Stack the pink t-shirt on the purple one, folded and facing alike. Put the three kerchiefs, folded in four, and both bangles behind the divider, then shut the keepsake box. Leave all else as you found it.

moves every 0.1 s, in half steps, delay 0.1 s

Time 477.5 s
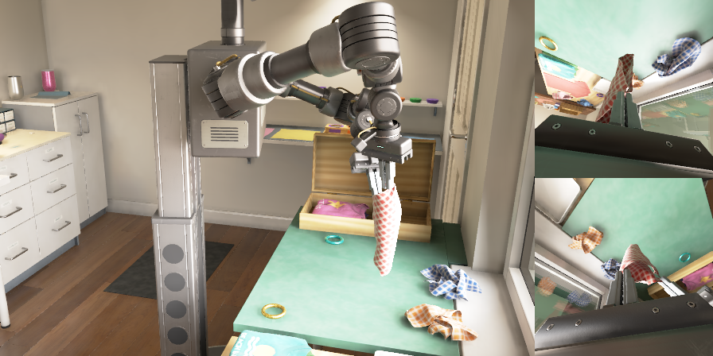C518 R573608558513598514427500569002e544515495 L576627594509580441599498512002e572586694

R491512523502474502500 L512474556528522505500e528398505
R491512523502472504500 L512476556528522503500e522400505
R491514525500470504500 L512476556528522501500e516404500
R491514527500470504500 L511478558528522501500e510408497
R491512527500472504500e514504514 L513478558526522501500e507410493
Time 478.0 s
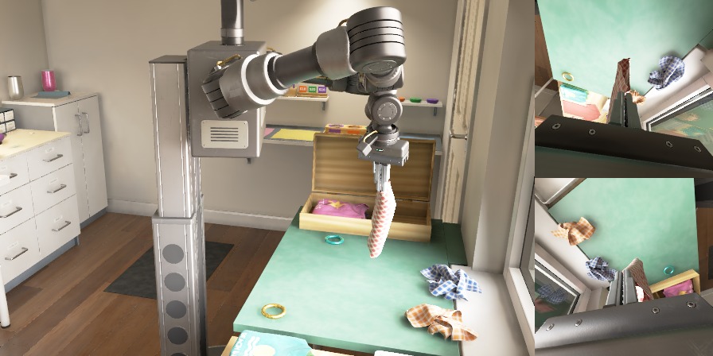C518 R571611564507598517413498549002e549517499 L579621609497592461600500493002e578560696

R491512525502474504500e516506520 L512478556526522503500e503414490
R491510523502474502500 L510478550524520503500e500424486
R494508517502480502500 L509482539520516500500e498438484
R494508513500484502500 L506488531514512500500e497454492
R497504508 L504492519510506499500e497466490
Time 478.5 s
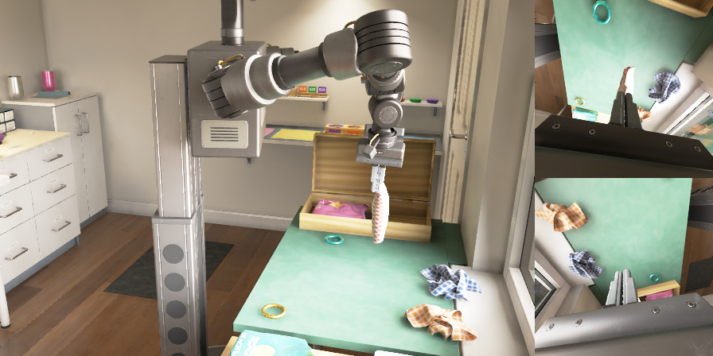C518 R569614570500598518404495528002e553518504 L582616622491598482597505476002e579538693

R498502504500496500500 L503496510506504501500e498478496
R500500500500498500500 Le499488494
R500500498
hold
L500500502
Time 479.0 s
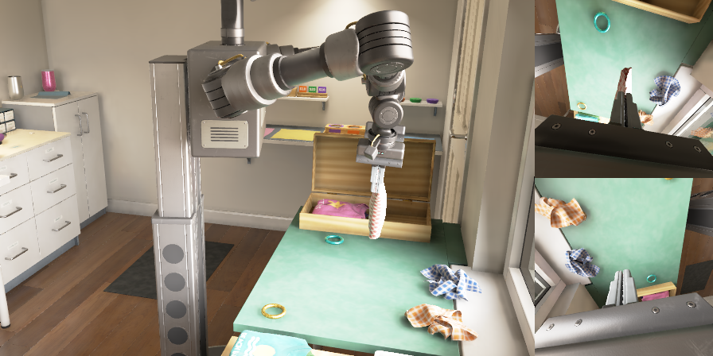C518 R569614570500598518404495526002e554518504 L583615623490598485597506475002e579535692

hold
hold
hold
hold
hold
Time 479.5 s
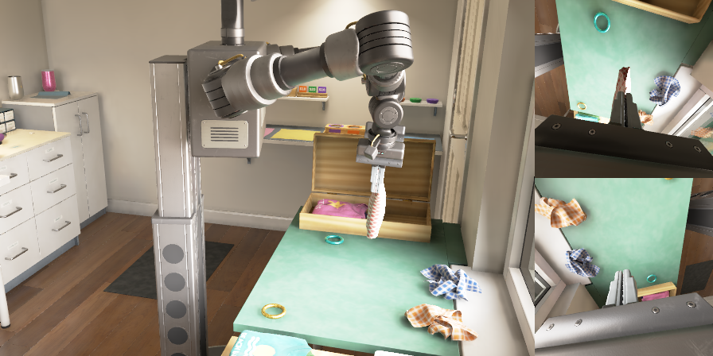C518 R569614570500598518404495526002e554518504 L583615623490598485597506475002e579535692

hold
hold
hold
hold
hold
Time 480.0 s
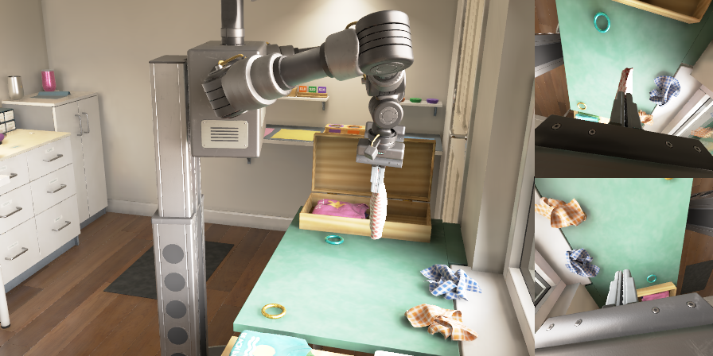C518 R569614570500598518404495526002e554518504 L583615623490598485597506475002e579535692

hold
hold
hold
hold
hold
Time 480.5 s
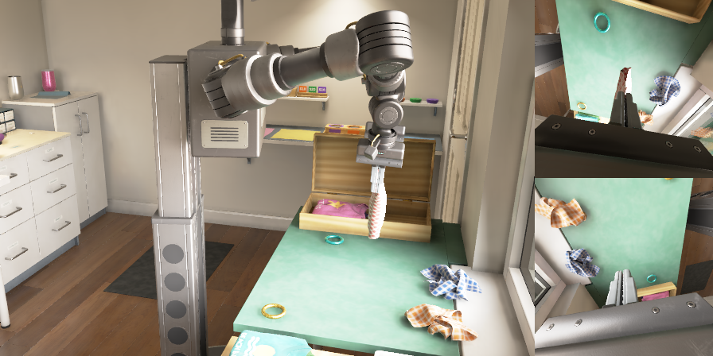C518 R569614570500598518404495526002e554518504 L583615623490598485597506475002e579535692

hold
hold
hold
R498500500498500502500 Le498490496
R498500498496500502500 L500500502504500498500
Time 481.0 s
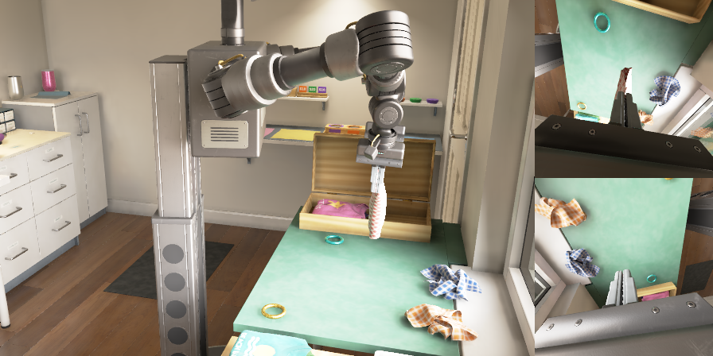C518 R569614570499598518404495526002e554518504 L583615623490598485597506475002e579535692

R498500498492500501500 L500500504508500497500e498476484
R498500498488500503500 L502500504513500495500
R498500496485498504500 L501500506515500496500e496468467
R498502496485498504500 L501502506515502496500
R498502496485500504500 L503500506515502496500e493466461
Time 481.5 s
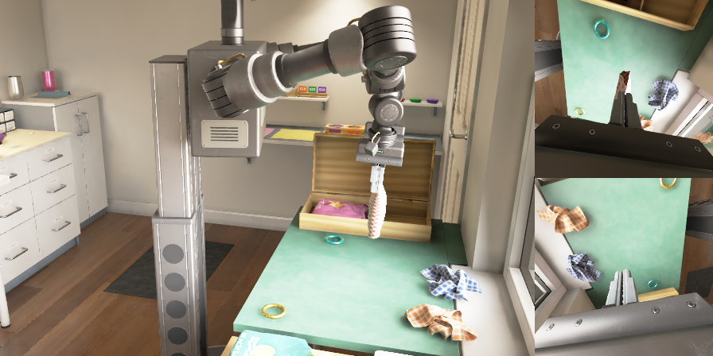C518 R569614570497599510403494526002e557516511 L583615623493600494597505475002e578529686

R499500494483500504500 L501500506517500496500
R499500494483498504500 L501498506517500496500e491468461
R499500494485498504500 L501500508515500496500
R498500496488500503500 L503500508510500497500e491476473
R498500496 L501502508508500499500e492480479
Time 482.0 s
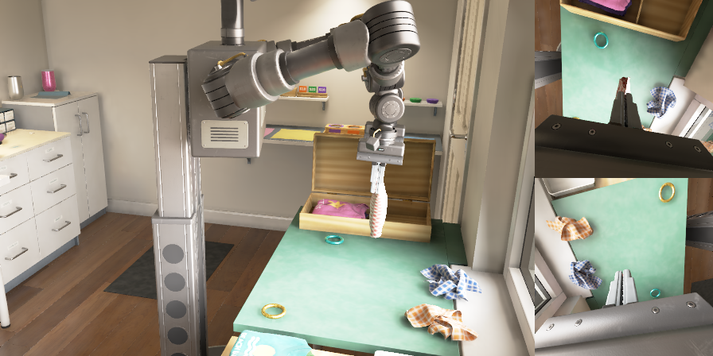C518 R569615569494600499404494526002e559514518 L583615624496600504597505475002e576523678

hold
hold
L502500504
hold
hold
hold
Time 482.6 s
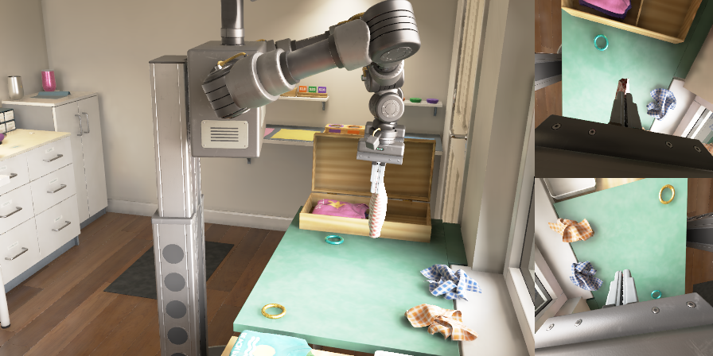C518 R569615569494600497404495526002e560514520 L583615624496600506597506475002e575521675

hold
hold
L501500506502500498509
hold
hold
hold
